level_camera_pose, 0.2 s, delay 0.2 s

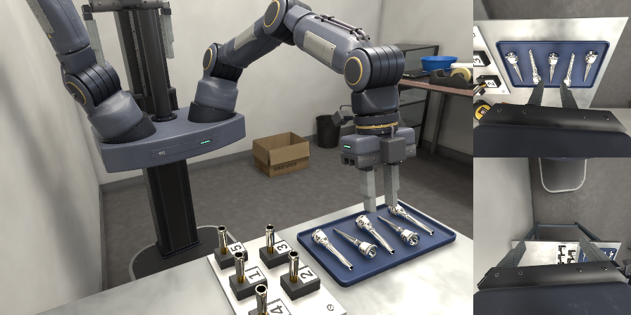R -182 47 582, 0 100 0, 87 0 49, 110. L 225 304 459, 7 97 -22, 96 0 30, 32. Camera 387, -3 41 91, 100 7 0
R455512396500600500587500549110 L556576365507597478596500530032

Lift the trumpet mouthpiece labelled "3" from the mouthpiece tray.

R455512395 L557582362507597477595500530033
